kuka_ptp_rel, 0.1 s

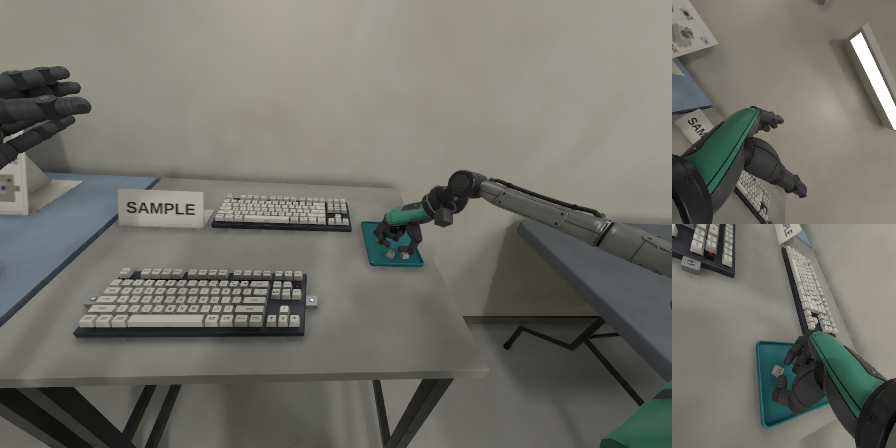R joints 79 77 -73 91 102 -54 -30, 551 -385 845, -2 -1 -100, 80 60 -3, 8, tips 18 30 106, 18 64 108, 6 43 74, -10 40 66, -21 39 59. L joints 39 17 -3 122 47 -47 84, 577 100 1176, 32 -93 17, -94 -34 -6, 96, tips 15 12 123, 21 -106 124, 4 -106 125, -13 -107 122, -28 -104 102. Torso joints 185. Camera 174 -37 1247, 73 -37 -57, -39 -92 8

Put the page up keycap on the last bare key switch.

R: PTP_REL {A1 1.13, A2 -0.36, A3 -1.63, A4 -0.43, A5 0.25, A6 0.47, A7 -0.11}
R: GRIP(8.2)
